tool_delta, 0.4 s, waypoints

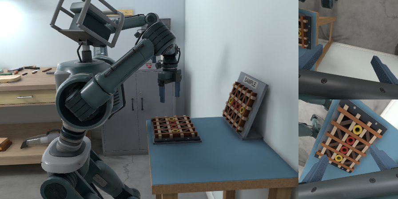R 82 338 1128, 0 100 0, 68 0 73, 94. L 16 210 1430, 0 100 0, -4 0 100, 110. Base. Camera 491, -1 29 96, 100 3 0

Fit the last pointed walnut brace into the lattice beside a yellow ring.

done
